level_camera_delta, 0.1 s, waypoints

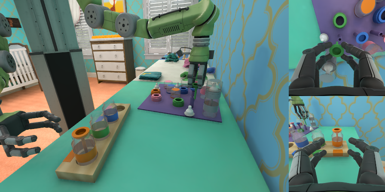R -273 226 292, 98 14 -15, -15 0 -99, 61, tips 18 -38 147, 18 38 147, -18 38 147, -18 -38 147. L 211 194 548, 0 100 0, 51 0 86, 21, tips 19 18 147, 18 -20 147, -18 -20 147, -18 19 146. Base. Camera 322, -2 40 92, 100 5 0

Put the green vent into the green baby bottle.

R499500500500500499501i500501500m500501500r500499500 L449451474500500500497t499498500i500503500m500502499r500498500 B500500499
